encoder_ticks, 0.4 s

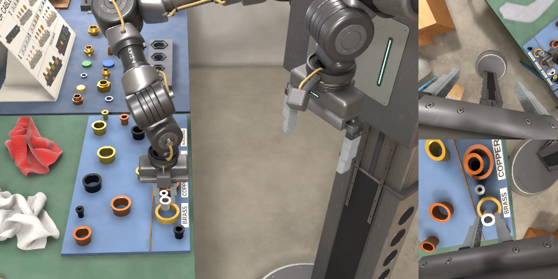R joints 80 30 -114 108 -65 -18 -70, 432 -218 80, 0 0 -100, -83 55 0, 26. L joints 133 23 -96 131 -70 36 -158, 363 136 465, 0 0 -100, 0 -100 0, 110. Torso joints 905. Camera 895 547 1020, -47 -60 -65, -80 60 2
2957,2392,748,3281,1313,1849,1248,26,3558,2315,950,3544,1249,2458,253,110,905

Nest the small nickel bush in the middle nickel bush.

2984,2526,742,3345,1314,1852,1172,16,3558,2315,952,3545,1249,2459,255,110,905
